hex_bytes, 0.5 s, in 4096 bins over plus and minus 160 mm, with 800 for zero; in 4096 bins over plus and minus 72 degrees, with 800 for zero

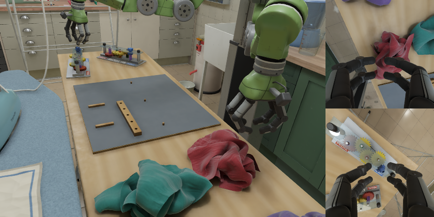R -403 326 1212, -16 99 4, -85 -15 51, 35, tips 18 -26 147, 18 25 147, -18 25 147, -18 -26 147. L 230 330 494, 0 100 0, -100 0 -9, 17, tips 18 16 131, 18 -16 131, -18 -16 130, -18 16 130. Base. Camera 454, 2 49 87, 100 -4 0

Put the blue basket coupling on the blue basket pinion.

8427F583F7BD8AA54FB8D800800800800800800800800800800800800800800800800800800DE0800800800800800800800800800800800800800800800
